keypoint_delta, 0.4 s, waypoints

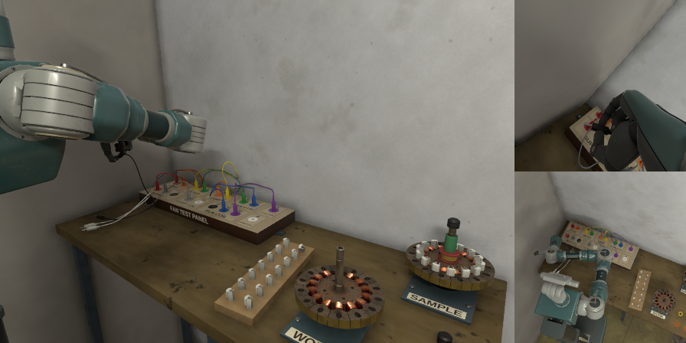R -470 249 1057, 6 95 30, 25 -30 92, 2, tips 18 34 106, 18 57 108, 6 45 63, -10 43 56, -22 42 51. Base. Camera 439, -1 28 96, 100 3 0

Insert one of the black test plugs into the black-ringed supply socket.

R489430493545485527534485518t500504497i500494497m500500500r500500501l500500500 B500500500
